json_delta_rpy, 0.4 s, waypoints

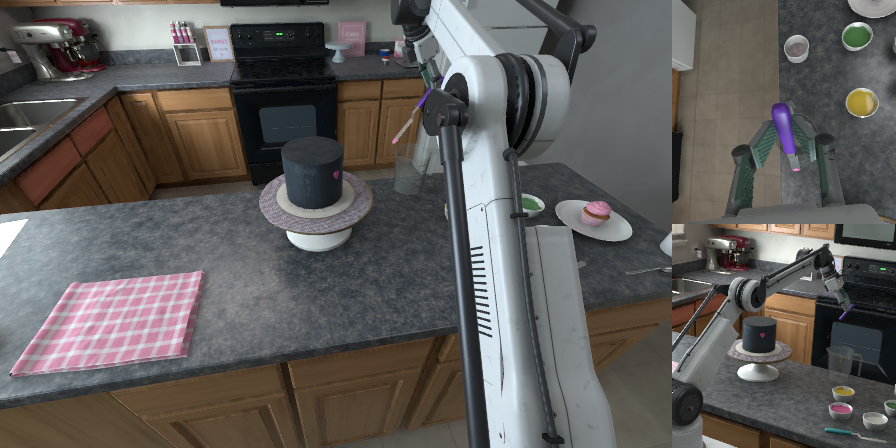R 914 -240 359, 18 -51 -84, -98 -13 -13, 20. Base. Camera 64 186 614, 75 -13 -65, -17 -99 0

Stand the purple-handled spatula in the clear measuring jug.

{"arm": {"position": {"x": 37.7, "y": -25.6, "z": 10.9}, "rotation": {"roll": -11.4, "pitch": 5.3, "yaw": 11.5}, "grip": 0.00}, "base": {"forward": 0.1, "left": 0.1, "turn_left": 0.0}}
